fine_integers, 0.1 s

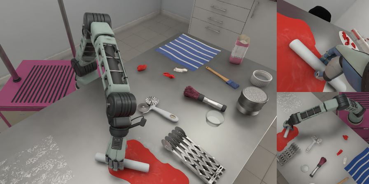R 562 -784 23, 0 0 -100, -15 -99 0, 28, tips 13 18 104, 18 59 106, 3 58 105, -10 60 103, -23 59 92. Camera 626 -1106 697, -1 71 -71, 100 1 0
56213,-78428,2336,-31325,2301,-21,2834,1291,1787,10430,1788,5931,10568,315,5832,10550,-1025,5971,10257,-2274,5893,9174

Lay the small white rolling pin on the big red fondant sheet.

56200,-78427,2344,-31323,2303,-20,1105,1290,2064,10429,1788,5520,10565,315,5237,10551,-1025,5373,10257,-2274,5394,9175
